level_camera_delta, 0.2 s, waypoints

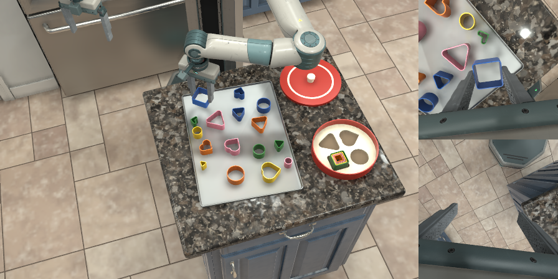R -480 1247 1243, 0 100 0, 94 0 -33, 128. L -105 1396 1067, 0 100 0, -91 0 43, 56. Base. Camera 1481, -5 84 53, 100 6 0

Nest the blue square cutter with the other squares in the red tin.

R500500500500500500500 L556495471500489500495 B500500500
